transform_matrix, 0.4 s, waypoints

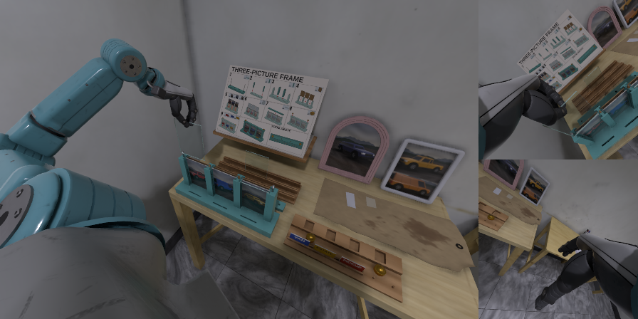R 396 -334 283, 0 0 -100, 100 0 0, 96, tips 15 -12 123, 21 106 124, 4 106 125. L 326 565 322, 5 -1 -100, -95 -30 -5, 0, tips 17 -43 122, 22 -56 124, 5 -54 122. Base. Head 51 39. Camera 119 66 605, 49 60 -63, 77 -64 0
right matrix: 0.000 1.000 0.000 0.396 1.000 0.000 0.000 -0.334 0.000 0.000 -1.000 0.283; gripper: 0.096; thumb: 0.015 -0.012 0.123; index: 0.021 0.106 0.124; middle: 0.004 0.106 0.125
left matrix: 0.302 -0.952 0.051 0.326 -0.953 -0.302 -0.011 0.565 0.026 -0.046 -0.999 0.322; gripper: 0.000; thumb: 0.017 -0.043 0.122; index: 0.022 -0.056 0.124; middle: 0.005 -0.054 0.122
base: 0.000 0.000 0.000
head: 0.883 0.688

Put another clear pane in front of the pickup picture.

right matrix: 0.000 1.000 0.000 0.395 1.000 0.000 0.000 -0.334 0.000 0.000 -1.000 0.283
left matrix: 0.261 -0.962 0.084 0.325 -0.965 -0.262 -0.007 0.566 0.028 -0.079 -0.996 0.239; thumb: 0.018 -0.057 0.116; index: 0.021 -0.048 0.121; middle: 0.005 -0.048 0.119
